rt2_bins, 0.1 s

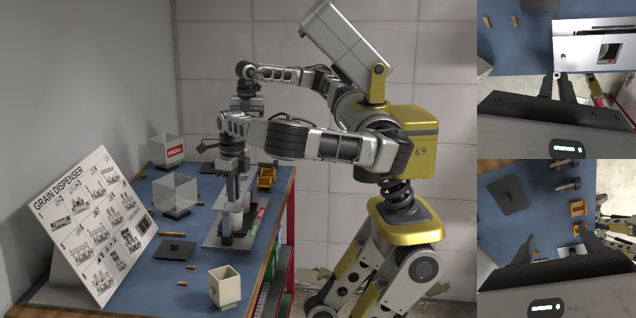R 344 -440 978, 0 0 -100, -97 26 0, 82. L 420 64 957, 0 0 -100, -50 -86 0, 14. Base. Camera 484 1582 1628, -5 -94 -35, -100 6 -3

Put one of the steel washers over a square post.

0 128 128 128 128 128 128 66 133 123 128 128 128 128 228 128 128 128
